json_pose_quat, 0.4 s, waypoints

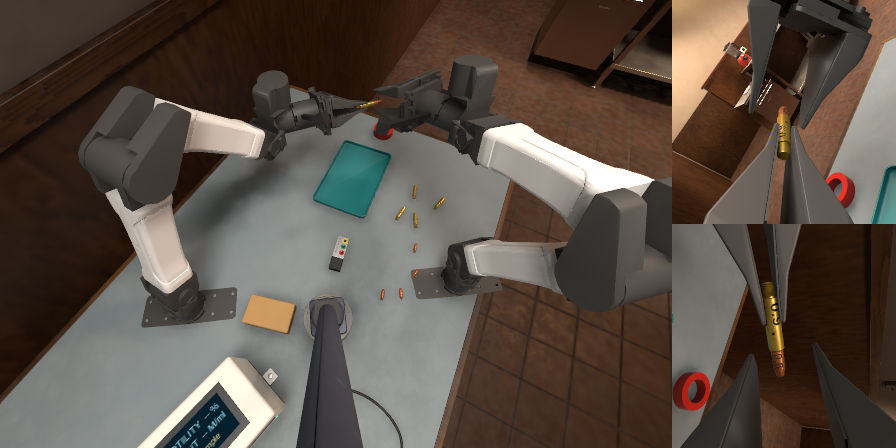R 402 -150 226, 83 47 -30, 27 13 95, 41. L 394 -111 222, 26 -96 -2, -44 -10 -89, 8. Camera -96 -6 626, 47 -5 -88, -10 -99 0
{"right": {"position": [0.402, -0.150, 0.226], "rotation": [0.296, 0.414, 0.691, 0.514], "gripper": 0.041}, "left": {"position": [0.394, -0.111, 0.222], "rotation": [0.070, 0.258, -0.668, 0.695], "gripper": 0.008}}

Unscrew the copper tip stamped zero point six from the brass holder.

{"right": {"position": [0.401, -0.151, 0.221], "rotation": [0.283, 0.421, 0.711, 0.487], "gripper": 0.044}, "left": {"position": [0.387, -0.112, 0.210], "rotation": [-0.045, 0.126, -0.716, 0.685], "gripper": 0.000}}
